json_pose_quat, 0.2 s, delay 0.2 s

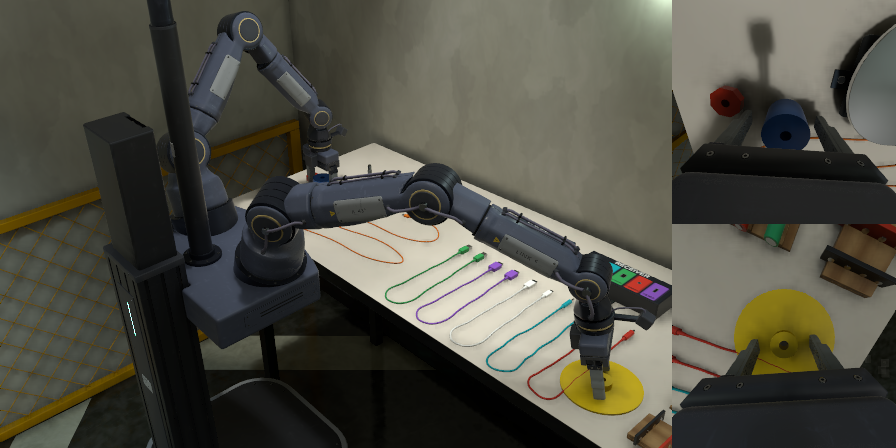R 361 -792 819, 9 -18 -98, -89 -46 0, 72. L 472 195 822, 0 0 -100, 0 -100 0, 90. Base. Camera -629 -1297 1777, 52 69 -51, 77 -63 -5
{"right": {"position": [0.361, -0.792, 0.819], "rotation": [0.055, 0.851, -0.515, 0.088], "gripper": 0.072}, "left": {"position": [0.472, 0.195, 0.822], "rotation": [0.002, -1.000, 0.000, 0.002], "gripper": 0.090}, "base": [0.000, 0.000, 0.000]}

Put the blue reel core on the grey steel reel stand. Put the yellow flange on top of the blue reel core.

{"right": {"position": [0.361, -0.793, 0.819], "rotation": [0.054, 0.851, -0.515, 0.087], "gripper": 0.005}, "left": {"position": [0.472, 0.195, 0.821], "rotation": [0.000, -1.000, 0.000, -0.001], "gripper": 0.025}}
